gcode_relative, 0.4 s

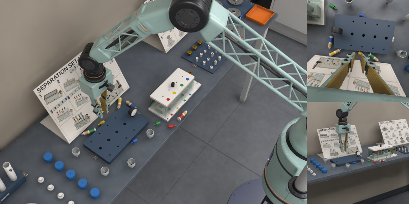R 845 342 86, -2 -1 -100, 3 100 -2, 24. Camera 30 1064 1492, 37 -50 -78, -80 -60 1

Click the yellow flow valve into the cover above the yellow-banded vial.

G91 G1 X6.7 Y11.4 Z-31.5 A-0.2 B0.2 C-3.7 S23.7
